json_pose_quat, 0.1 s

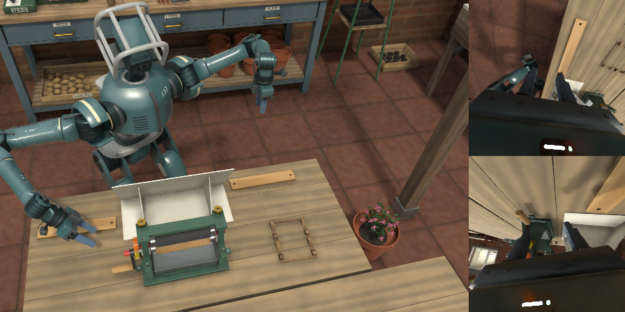R 317 -423 103, 52 47 -71, -83 47 -30, 66. L 376 330 314, 0 0 -100, 87 -49 0, 38. Base. Camera 1187 -665 1372, -47 50 -73, 69 72 5
{"right": {"position": [0.317, -0.423, 0.103], "rotation": [0.374, -0.513, 0.771, 0.054], "gripper": 0.066}, "left": {"position": [0.376, 0.330, 0.314], "rotation": [0.002, -0.864, -0.503, 0.001], "gripper": 0.038}, "base": [0.000, 0.000, 0.000]}

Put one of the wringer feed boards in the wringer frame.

{"right": {"position": [0.252, -0.432, 0.083], "rotation": [0.292, -0.496, 0.814, 0.077], "gripper": 0.078}, "left": {"position": [0.376, 0.330, 0.315]}, "base": [0.000, 0.000, 0.001]}
